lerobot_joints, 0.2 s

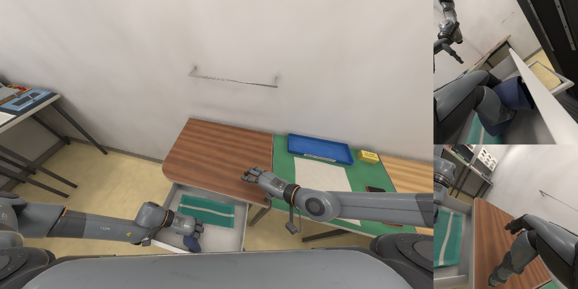R joints 42 99 -100 134 -77 -22 137, 343 -161 892, 26 20 -94, 70 64 33, 96, tips 17 -13 122, 29 106 124, 6 107 125, -18 107 121. L joints 38 65 -112 109 -4 17 21, 219 92 714, -5 -29 -95, 18 94 -30, 21, tips 17 -26 123, 25 -63 125, 6 -64 125, -14 -58 121. Torso joints 695. Base. Head -2 52. Camera 126 -2 1443, 62 -2 -78, -3 -100 0
{"right_j1.pos": 42.0, "right_j2.pos": 99.4, "right_j3.pos": -100.4, "right_j4.pos": 134.1, "right_j5.pos": -76.5, "right_j6.pos": -21.6, "right_j7.pos": 136.9, "right_grip.pos": 100, "right_thumb_x.pos": 16.7, "right_thumb_y.pos": -13.1, "right_thumb_z.pos": 121.6, "right_index_x.pos": 29.0, "right_index_y.pos": 105.8, "right_index_z.pos": 123.5, "right_middle_x.pos": 5.6, "right_middle_y.pos": 107.0, "right_middle_z.pos": 124.7, "right_ring_x.pos": -17.9, "right_ring_y.pos": 106.6, "right_ring_z.pos": 121.5, "left_j1.pos": 37.6, "left_j2.pos": 65.3, "left_j3.pos": -111.7, "left_j4.pos": 109.3, "left_j5.pos": -4.1, "left_j6.pos": 16.7, "left_j7.pos": 21.4, "left_grip.pos": 21, "left_thumb_x.pos": 16.7, "left_thumb_y.pos": -26.3, "left_thumb_z.pos": 123.4, "left_index_x.pos": 25.0, "left_index_y.pos": -63.1, "left_index_z.pos": 124.9, "left_middle_x.pos": 5.6, "left_middle_y.pos": -63.5, "left_middle_z.pos": 124.5, "left_ring_x.pos": -13.5, "left_ring_y.pos": -57.9, "left_ring_z.pos": 121.1, "t1.pos": 694.9, "forward.pos": 0.0, "left.pos": 0.0, "turn_left.pos": 0.0, "pan.pos": -1.6, "tilt.pos": 51.5}

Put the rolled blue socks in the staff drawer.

{"right_j1.pos": 42.0, "right_j2.pos": 99.4, "right_j3.pos": -100.3, "right_j4.pos": 134.0, "right_j5.pos": -76.6, "right_j6.pos": -21.5, "right_j7.pos": 137.1, "right_grip.pos": 100, "right_thumb_x.pos": 16.9, "right_thumb_y.pos": -13.2, "right_thumb_z.pos": 121.6, "right_index_x.pos": 29.2, "right_index_y.pos": 105.5, "right_index_z.pos": 123.2, "right_middle_x.pos": 5.6, "right_middle_y.pos": 107.2, "right_middle_z.pos": 124.6, "right_ring_x.pos": -17.7, "right_ring_y.pos": 105.7, "right_ring_z.pos": 121.5, "left_j1.pos": 39.9, "left_j2.pos": 66.2, "left_j3.pos": -114.2, "left_j4.pos": 108.1, "left_j5.pos": -5.0, "left_j6.pos": 15.6, "left_j7.pos": 22.8, "left_grip.pos": 21, "left_thumb_x.pos": 16.5, "left_thumb_y.pos": -27.1, "left_thumb_z.pos": 123.1, "left_index_x.pos": 25.1, "left_index_y.pos": -62.8, "left_index_z.pos": 124.5, "left_middle_x.pos": 5.6, "left_middle_y.pos": -64.1, "left_middle_z.pos": 124.1, "left_ring_x.pos": -13.8, "left_ring_y.pos": -58.3, "left_ring_z.pos": 121.0, "t1.pos": 694.9, "forward.pos": 0.0, "left.pos": 0.0, "turn_left.pos": 0.0, "pan.pos": -1.6, "tilt.pos": 51.5}
